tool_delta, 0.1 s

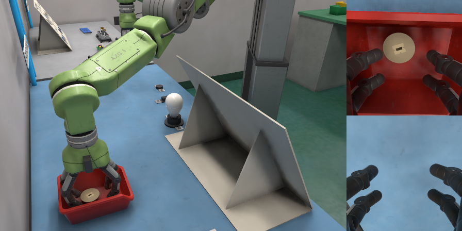R -180 348 1148, 0 100 0, 23 0 -97, 64, tips 19 -40 147, 18 40 147, -18 40 146, -18 -39 146. L -184 480 471, 0 100 0, 93 0 38, 53, tips 18 35 147, 18 -34 146, -18 -34 146, -18 34 146. Base. Camera 515, 0 50 87, 100 0 0

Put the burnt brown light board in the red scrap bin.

R500500500500500500501i500500500m500501500r500500500 L500501466500500500501t500501500i500499500m500500500r500500500 B500500500
